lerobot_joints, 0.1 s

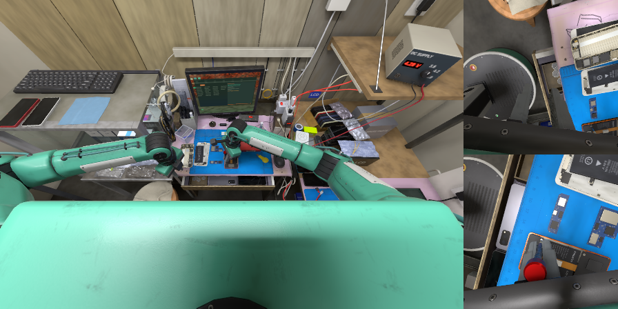R joints 44 17 -72 88 -120 81 125, 496 29 64, -13 24 -96, 89 46 -1, 6. L joints 51 57 -83 127 57 -82 -44, 394 238 134, 0 0 -100, 91 -42 0, 26. Torso joints 742. Base. Head 0 60. Camera 121 1 765, 50 0 -87, 0 -100 0
{"right_j1.pos": 44.5, "right_j2.pos": 17.1, "right_j3.pos": -71.8, "right_j4.pos": 88.4, "right_j5.pos": -119.9, "right_j6.pos": 80.8, "right_j7.pos": 125.5, "right_grip.pos": 6, "left_j1.pos": 51.4, "left_j2.pos": 57.2, "left_j3.pos": -83.3, "left_j4.pos": 126.7, "left_j5.pos": 57.5, "left_j6.pos": -81.9, "left_j7.pos": -43.9, "left_grip.pos": 24, "t1.pos": 741.5, "forward.pos": 0.0, "left.pos": 0.0, "turn_left.pos": 0.0, "pan.pos": -0.1, "tilt.pos": 60.1}

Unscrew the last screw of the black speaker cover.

{"right_j1.pos": 44.5, "right_j2.pos": 17.0, "right_j3.pos": -72.0, "right_j4.pos": 88.2, "right_j5.pos": -119.9, "right_j6.pos": 80.8, "right_j7.pos": 125.1, "right_grip.pos": 0, "left_j1.pos": 51.4, "left_j2.pos": 57.2, "left_j3.pos": -83.3, "left_j4.pos": 126.6, "left_j5.pos": 57.5, "left_j6.pos": -81.9, "left_j7.pos": -43.9, "left_grip.pos": 24, "t1.pos": 741.4, "forward.pos": 0.0, "left.pos": -0.1, "turn_left.pos": 0.0, "pan.pos": -0.1, "tilt.pos": 60.1}
